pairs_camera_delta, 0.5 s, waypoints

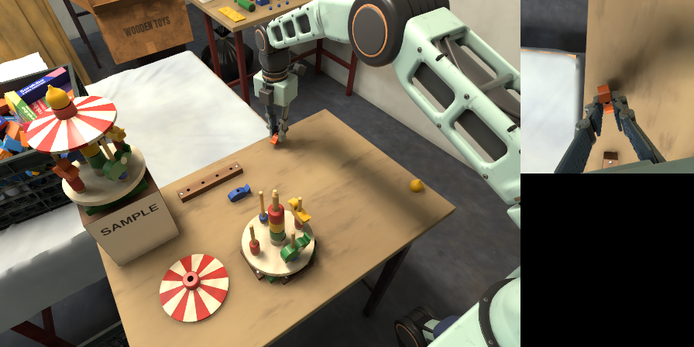R 49 -117 918, 7 66 74, 80 41 -44, 17. Base. Camera 656, -7 -66 -75

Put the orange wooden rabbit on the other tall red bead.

position x=-48 y=+31 z=-124 rotation rx=+1.9 ry=+19.9 rz=+22.3 grip=-7
